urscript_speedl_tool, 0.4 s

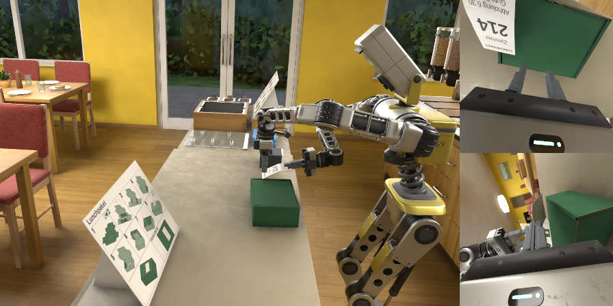R 256 611 1534, -98 19 -5, 19 98 1, 0. L 150 580 1438, 0 100 0, -2 0 -100, 40. Base. Camera 762, 1 34 94, 100 -3 0

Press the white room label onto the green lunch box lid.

speedl(in_tool([-0.213, -0.010, 0.048, -0.03, -0.02, 0.00]), a=5) # right
rq_move(254) # right
speedl(in_tool([0.000, 0.000, 0.000, 0.00, 0.00, 0.00]), a=5) # left
rq_move(162) # left
set_base([0.000, 0.000, 0.000])
